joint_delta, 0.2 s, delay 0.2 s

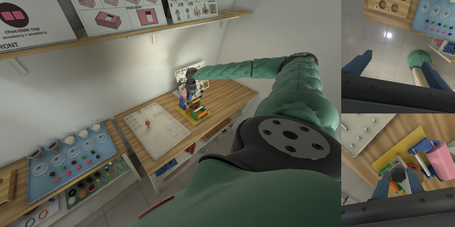R joints 78 82 -99 104 -97 70 137, 628 -625 206, 0 0 -100, 91 -41 0, 38. L joints -7 109 12 104 109 -90 18, 625 635 594, 0 0 -100, 0 -100 0, 110. Torso joints 852. Base. Head -38 47. Camera 123 -48 831, 54 -42 -73, -61 -79 0

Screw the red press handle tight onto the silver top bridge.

R539499467511499505498516 L499501501499501500499500 B500500500 E501500
